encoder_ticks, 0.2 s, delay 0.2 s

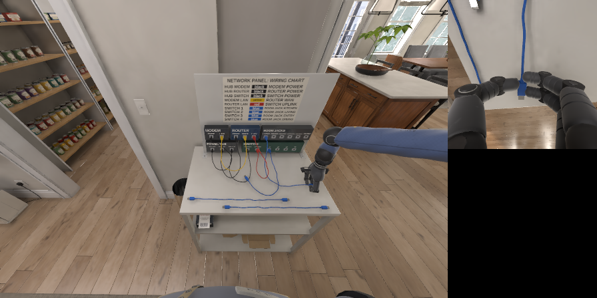R joints 94 63 -119 105 -68 -8 141, 652 -517 53, -1 -8 -100, 98 -17 0, 7, tips 0 -17 158, 15 9 159, -15 16 160. Torso joints 853. Base. Head 0 42. Camera 140 -9 816, 74 0 -67, 0 -100 -1
3116,2768,691,3242,1272,1954,3647,7,0,-17,158,15,9,159,-15,16,160,853,0,0,2048,2048,2527

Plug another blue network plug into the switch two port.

3122,2729,694,3222,1283,1951,3469,0,0,-5,151,15,0,154,-15,5,155,853,0,0,2048,2049,2526
